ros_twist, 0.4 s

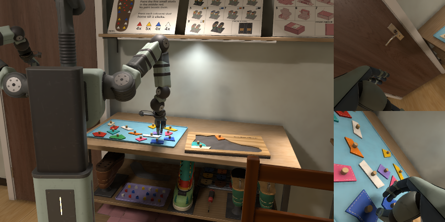R 351 -364 839, -1 0 -100, 97 -23 -1, 22, tips 13 22 104, 20 56 105, 6 57 105, -9 34 55. L 440 300 1116, 0 0 -100, -100 0 0, 81, tips 13 10 103, 18 -89 104, 3 -89 105, -11 -90 102. Base. Camera -1144 -366 1364, 96 -2 -26, -2 -100 2

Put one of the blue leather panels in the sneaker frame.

right_twist: {linear: {x: -0.022, y: 0.025, z: -0.016}, angular: {x: 0.00, y: -0.01, z: 0.01}}
right_gripper: {position: 0.022}
right_thumb: {thumb_x: 0.000, thumb_y: 0.000, thumb_z: 0.000}
right_index: {index_x: 0.000, index_y: 0.000, index_z: 0.000}
right_middle: {middle_x: 0.000, middle_y: 0.000, middle_z: 0.000}
right_ring: {ring_x: 0.000, ring_y: 0.000, ring_z: 0.000}
left_twist: {linear: {x: 0.000, y: -0.002, z: 0.001}, angular: {x: 0.00, y: 0.00, z: 0.00}}
left_gripper: {position: 0.081}
left_thumb: {thumb_x: 0.000, thumb_y: 0.000, thumb_z: 0.000}
left_index: {index_x: 0.000, index_y: 0.000, index_z: 0.000}
left_middle: {middle_x: 0.000, middle_y: 0.000, middle_z: 0.000}
left_ring: {ring_x: 0.000, ring_y: 0.000, ring_z: 0.000}
cmd_vel: {linear: {x: 0.000, y: 0.000}, angular: {z: 0.000}}
